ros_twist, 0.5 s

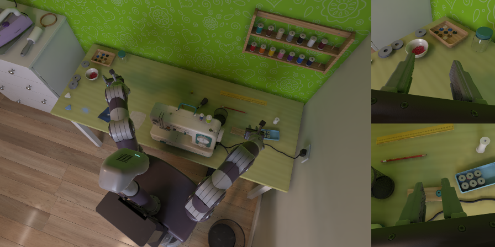R 587 -200 164, 66 25 -71, 35 -94 -1, 28. L 392 681 175, 29 86 -42, 87 -42 -27, 56. Base. Camera -65 -207 1464, 33 23 -92, 57 -82 -1

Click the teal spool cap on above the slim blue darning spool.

right_twist: {linear: {x: 0.001, y: -0.006, z: -0.162}, angular: {x: -0.01, y: 0.01, z: 0.17}}
right_gripper: {position: 0.028}
left_twist: {linear: {x: 0.000, y: 0.000, z: 0.000}, angular: {x: 0.00, y: 0.00, z: 0.00}}
left_gripper: {position: 0.056}
cmd_vel: {linear: {x: 0.000, y: 0.000}, angular: {z: 0.000}}
